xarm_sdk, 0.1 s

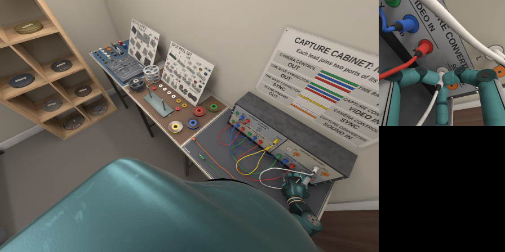R 582 -248 918, 98 -7 -17, 3 -87 50, 8, tips 0 -13 135, 9 5 136, -11 7 135. Base. Camera 79 48 1614, 40 37 -84, 68 -73 0
arm.set_servo_cartesian([582.4, -248.3, 918.5, 108.8, -58.3, 70.1])
arm.set_gripper_position(44)
arm.move_thumb(0.0, -13.3, 134.7)
arm.move_index(8.6, 4.9, 136.0)
arm.move_middle(-11.4, 6.6, 134.9)
base.move(0.0, 0.0, 0.0)

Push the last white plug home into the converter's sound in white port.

arm.set_servo_cartesian([590.1, -247.9, 915.4, 109.6, -58.5, 69.4])
arm.set_gripper_position(0)
arm.move_thumb(0.0, 2.7, 122.0)
arm.move_index(-13.4, -8.1, 111.7)
arm.move_middle(10.7, -6.3, 113.3)
